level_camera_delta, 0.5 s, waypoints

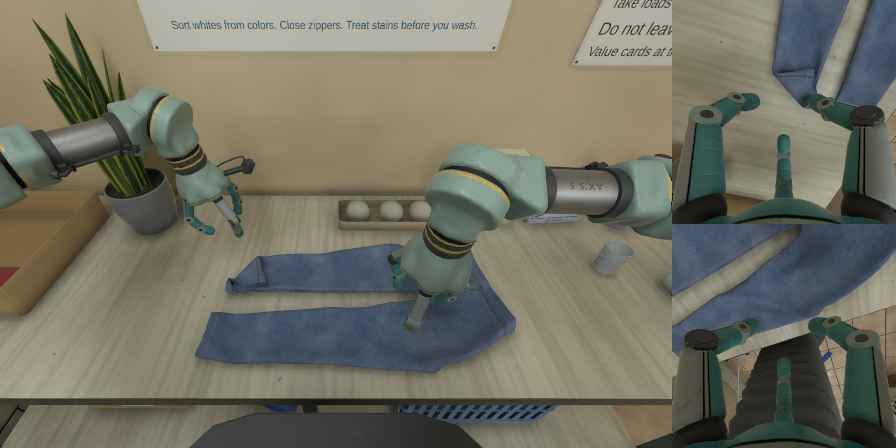R 131 423 281, -5 100 8, 59 9 -80, 63, tips 0 -39 146, 34 20 146, -34 20 146. L -228 429 476, 18 98 7, 70 -8 -71, 62, tips 0 39 146, 34 -20 146, -34 -20 146. Base. Head 0 42. Camera 1449, 0 67 74, 100 0 0

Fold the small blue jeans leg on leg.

R658496492490572497499t500500500i500500500m500500500 L501500500t500501500i500500500m499500500 B500500500
